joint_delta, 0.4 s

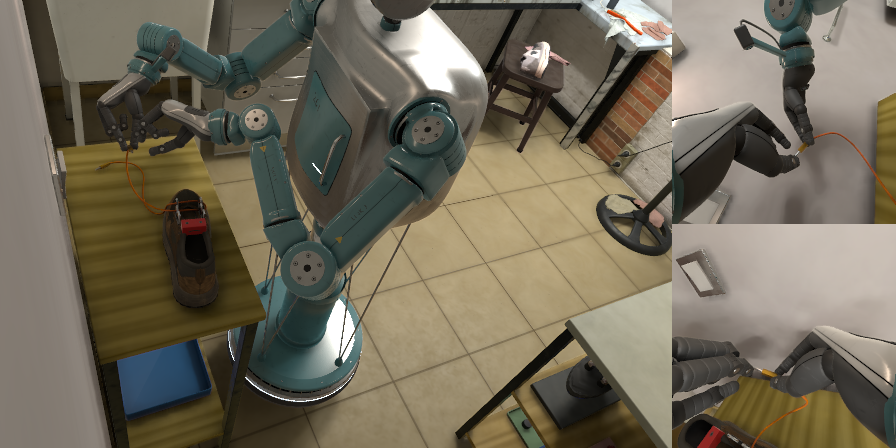R joints 31 16 -17 110 46 -76 53, 505 -59 256, -5 78 -62, 100 0 -8, 0, tips 15 37 125, 16 54 126, 7 44 66. L joints 55 23 -69 127 -2 -74 36, 471 -20 286, 66 -6 -75, -55 64 -54, 6, tips 15 -32 125, 15 -62 125, 7 -43 74. Torso joints 408. Base. Camera 604 781 1010, -42 -54 -73, -89 38 23

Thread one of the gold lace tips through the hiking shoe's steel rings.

R520517455453577545318500t500508498i501492498m500500499 L548558490532691509395500t500500500i500500500m500500500 B500500500
